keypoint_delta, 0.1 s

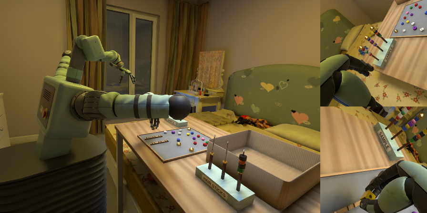R -19 353 942, 0 100 0, 47 0 88, 12, tips 13 27 104, 17 51 105, 4 50 105. L -239 132 1265, 0 100 0, -100 0 -4, 81, tips 13 10 103, 18 -89 104, 3 -90 105. Base. Camera 1209, 1 23 97, 100 -5 0

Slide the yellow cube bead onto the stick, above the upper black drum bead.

R549474475502501511496501487t501511497i500493498m500496498 L500500499500500501500500501 B500500500
